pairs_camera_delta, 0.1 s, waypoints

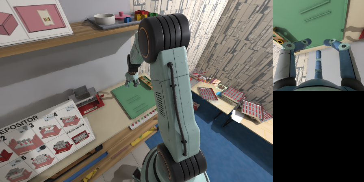R -47 -57 807, -13 48 87, -96 -27 1, 37, tips 0 -31 146, 21 12 146, -21 12 146. Base. Camera 1543, 0 -69 -73

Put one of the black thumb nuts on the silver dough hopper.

position x=+113 y=-1 z=+48 rotation rx=-6.7 ry=+5.9 rz=+2.5 grip=-1 thumb thumb_x=+0 thumb_y=+3 thumb_z=+0 index index_x=+2 index_y=+2 index_z=+1 middle middle_x=-3 middle_y=+2 middle_z=+1 | base forward=+0 left=+0 turn_left=+0.0
